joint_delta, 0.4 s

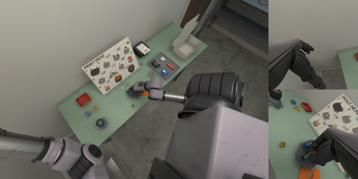R joints -38 22 118 12 -42 6, 278 -346 951, 0 -3 -100, 99 11 0, 3, tips 15 35 124, 21 54 125, 5 53 126, -12 43 56, -28 40 51. L joints 49 -22 96 -23 -107 -2, 606 140 1349, 0 0 -100, -100 0 0, 96, tips 15 12 123, 26 -105 124, 5 -106 125, -16 -106 122, -40 -102 103. Torso joints 756. Base. Head -66 68. Camera 183 -52 1764, 15 -34 -93, -92 -40 0

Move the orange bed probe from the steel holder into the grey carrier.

R510483479495506482497t500512496i500495498m500492496r500499501l500500500 B500500500
